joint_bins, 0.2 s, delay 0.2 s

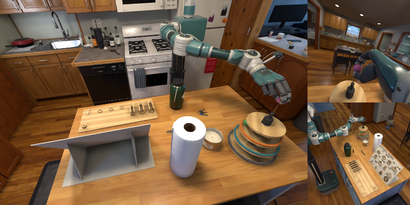R joints 91 3 -97 57 18 -57 111, 813 100 311, 65 20 -73, 75 -37 55, 20, tips 15 28 124, 23 63 125, 6 63 125, -10 43 56, -22 42 51. Torso joints 816. Base. Camera 1140 -452 667, -76 12 -64, 19 98 -4

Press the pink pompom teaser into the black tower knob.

128 128 128 129 128 127 128 16 127 115 132 129 134 130 128 134 130 128 128 128 128 128 128 128 128 128 128
